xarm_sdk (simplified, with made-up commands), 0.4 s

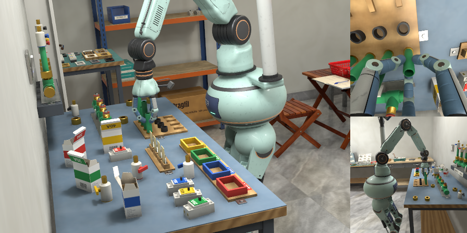R 408 201 67, 0 0 -100, 63 78 0, 15, tips 0 -15 146, 13 8 146, -14 8 146. Base. Camera 714 1767 574, -24 -92 -30, -96 27 -8
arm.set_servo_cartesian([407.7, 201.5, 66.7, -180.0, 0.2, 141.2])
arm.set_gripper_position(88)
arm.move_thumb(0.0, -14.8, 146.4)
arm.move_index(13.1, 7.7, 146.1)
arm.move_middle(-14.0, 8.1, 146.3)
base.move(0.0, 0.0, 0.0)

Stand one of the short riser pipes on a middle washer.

arm.set_servo_cartesian([411.6, 197.3, 119.8, -180.0, 0.2, 141.5])
arm.set_gripper_position(0)
arm.move_thumb(0.0, -5.1, 141.6)
arm.move_index(2.3, 1.0, 139.9)
arm.move_middle(-1.9, 0.8, 139.5)
